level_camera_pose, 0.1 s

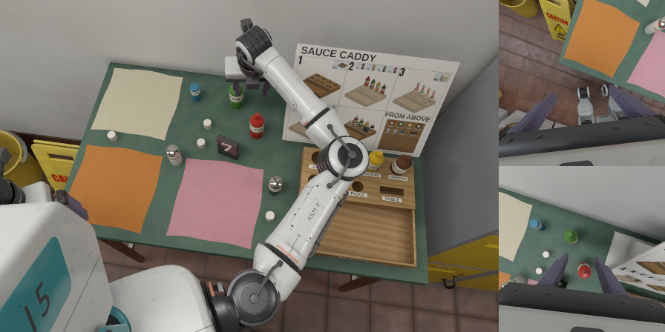R 15 853 595, -1 97 24, 100 0 3, 64. L -428 806 201, 0 100 0, 93 0 37, 128. Base. Camera 1838, 1 92 40, 100 -1 0
R504713399499597524600500503064 L393702300500600500593500537128 B500500500

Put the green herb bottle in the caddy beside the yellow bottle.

R497715408497597525600500510064
